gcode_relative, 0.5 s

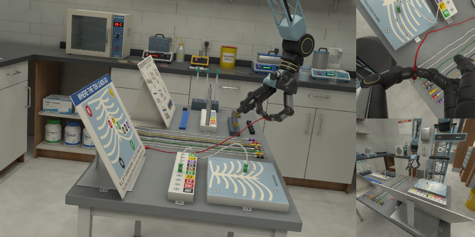R 365 -306 960, 31 13 -94, 66 -74 11, 2, tips 0 -15 158, 30 95 176, 0 10 161, -30 108 170. Camera 908 1138 1298, -15 -96 -24, -99 13 9

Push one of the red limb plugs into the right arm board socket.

G91 G1 X37.4 Y58.1 Z28.6 A13.5 B-14.7 C-4.0 S0.0
